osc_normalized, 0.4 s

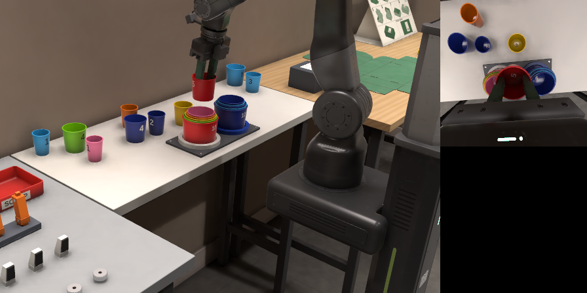R 471 14 964, 16 -1 -99, 0 -100 1, 37. Base. Camera -489 1200 1478, 54 -72 -42, -78 -62 6

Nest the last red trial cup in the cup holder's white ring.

[-0.215, 0.304, 0.001, 0.000, 0.000, 0.000, 0.26, 0.000, 0.000, 0.000]
